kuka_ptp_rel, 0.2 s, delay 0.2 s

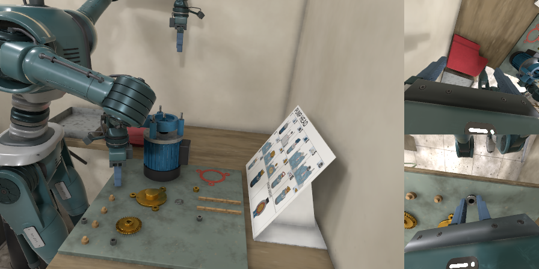R joints 81 30 -124 129 -121 67 98, 254 -105 35, 0 0 -100, -17 99 0, 24. L joints -25 129 31 92 125 -89 21, 440 373 396, 0 0 -100, 0 -100 0, 110. Torso joints 468. Base. Camera 394 -969 553, 12 92 -38, 99 -10 8

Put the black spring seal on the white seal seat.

R: PTP_REL {A1 5.88, A2 1.45, A3 4.33, A4 4.24, A5 8.03, A6 2.63, A7 -0.49}
R: GRIP(14.2)
L: PTP_REL {A1 -0.12, A2 -0.14, A3 -0.09, A4 0.18, A5 -0.14, A6 0.24, A7 0.04}
SET_torso({t1 1.9})
